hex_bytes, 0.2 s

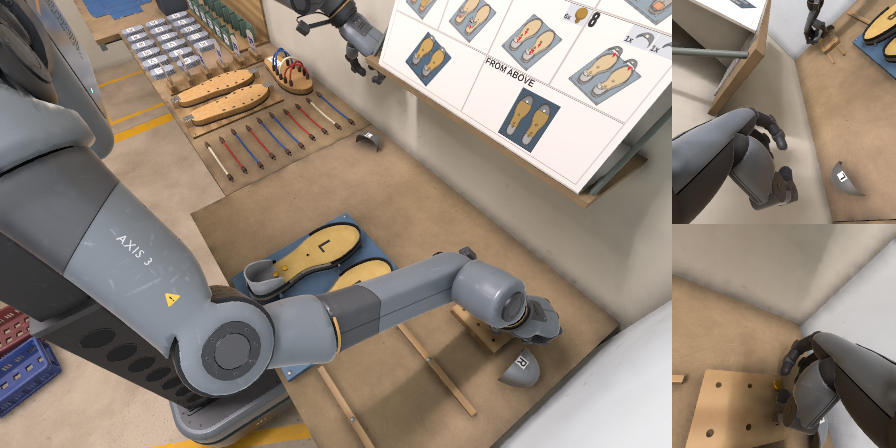R 285 649 240, 0 100 0, 100 0 6, 8, tips 17 29 107, 25 64 109, 6 44 75, -13 41 66. L 54 473 796, 15 98 15, -80 3 60, 12, tips 17 -26 107, 26 -66 109, 6 -44 75, -13 -40 66. Base. Camera 1529, -5 79 60, 100 6 0

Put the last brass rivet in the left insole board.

80D7FF880800800800EAB800800800800800800800800800800800800800800800800800800DEF800800800800800800800800800800800800800800800
